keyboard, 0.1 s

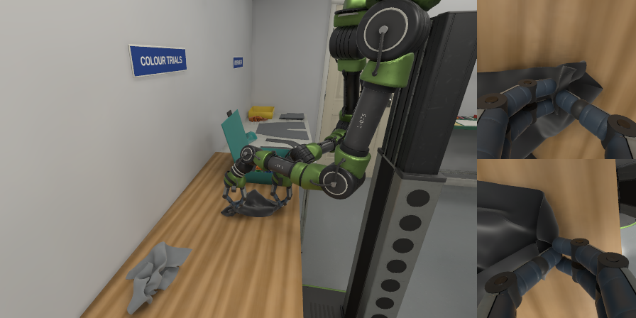R 181 586 919, 0 100 -1, 93 0 -37, 0, tips 0 -4 146, 12 5 146, -12 5 147. L -15 576 890, 1 100 0, -99 1 14, 0, tips 0 8 142, 12 -9 144, -12 -7 144. Base. Camera 1494, 0 38 92, 100 0 0

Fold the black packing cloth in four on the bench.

L> r2
